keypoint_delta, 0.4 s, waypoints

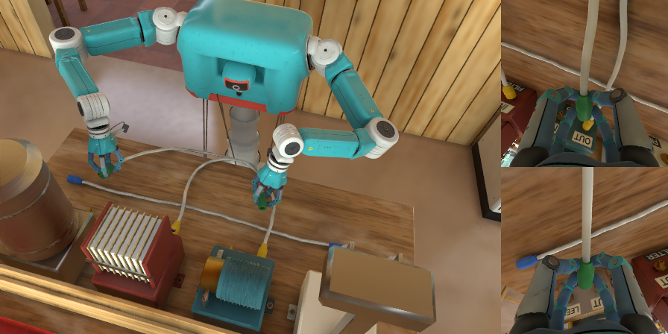R -397 904 691, 0 96 -28, 17 -27 -95, 24, tips 0 -14 120, 18 0 122, 0 23 122, -19 0 122. L 77 897 593, -25 94 -23, 64 34 69, 24, tips 0 16 121, 17 0 121, 0 -22 123, -21 0 122. Base. Camera 1011, 4 78 62, 100 -5 0

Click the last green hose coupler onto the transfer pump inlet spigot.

R479528453508497491518506523t500531474i454502447m500451448r546502449 L440532440486495501495505532t500466470i456500450m499548446r548500446
